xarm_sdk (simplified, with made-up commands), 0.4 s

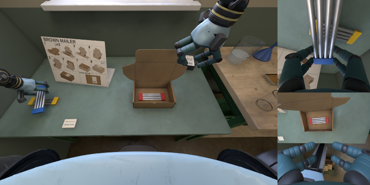R 396 -172 342, 0 14 -99, -5 -99 -14, 33, tips 19 -25 109, 19 25 109, -19 25 109, -19 -25 110. L 456 583 89, 34 10 -93, -26 96 0, 37, tips 19 26 130, 19 -27 130, -19 -32 131, -19 31 131. Base. Head 0 57. Camera 124 4 583, 54 0 -84, 0 -100 0
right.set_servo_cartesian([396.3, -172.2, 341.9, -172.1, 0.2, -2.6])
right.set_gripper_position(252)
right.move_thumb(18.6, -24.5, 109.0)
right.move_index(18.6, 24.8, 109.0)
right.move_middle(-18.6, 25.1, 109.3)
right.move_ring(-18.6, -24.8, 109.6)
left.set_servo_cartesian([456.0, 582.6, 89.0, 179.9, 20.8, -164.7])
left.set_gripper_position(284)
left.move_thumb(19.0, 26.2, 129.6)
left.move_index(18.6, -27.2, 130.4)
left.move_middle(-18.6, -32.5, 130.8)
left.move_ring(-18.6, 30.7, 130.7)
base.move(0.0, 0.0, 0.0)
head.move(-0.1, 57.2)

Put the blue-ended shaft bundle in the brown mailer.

right.set_servo_cartesian([395.2, -174.3, 342.0, -172.1, 0.2, -2.6])
right.set_gripper_position(254)
right.move_thumb(18.6, -24.5, 108.7)
right.move_index(18.6, 24.9, 109.1)
right.move_middle(-18.6, 24.9, 108.8)
right.move_ring(-18.6, -25.0, 109.7)
left.set_servo_cartesian([453.5, 465.7, 99.1, 180.1, 20.5, -181.6])
left.set_gripper_position(168)
left.move_thumb(18.8, 0.6, 120.0)
left.move_index(18.6, 12.8, 111.3)
left.move_middle(-18.6, 11.5, 110.8)
left.move_ring(-18.6, -12.9, 110.2)
base.move(0.1, 0.2, 0.0)
head.move(0.0, 57.2)
